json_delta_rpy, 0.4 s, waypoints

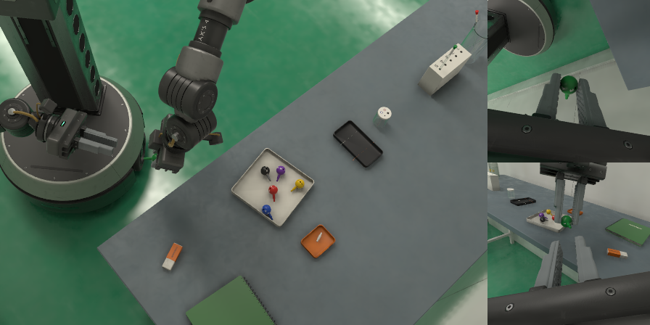R 414 345 141, 17 98 -11, 92 -12 36, 18. L 428 453 136, -5 -39 -92, 100 1 -6, 22. Camera 928 605 1246, -42 3 -91, -7 100 7

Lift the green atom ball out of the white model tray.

{"right": {"position": {"x": 1.7, "y": 1.9, "z": -0.2}, "rotation": {"roll": -3.5, "pitch": -17.0, "yaw": 2.4}}, "left": {"position": {"x": -4.7, "y": -47.9, "z": 10.0}, "rotation": {"roll": -3.3, "pitch": -6.4, "yaw": -16.0}, "grip": 0.00}}
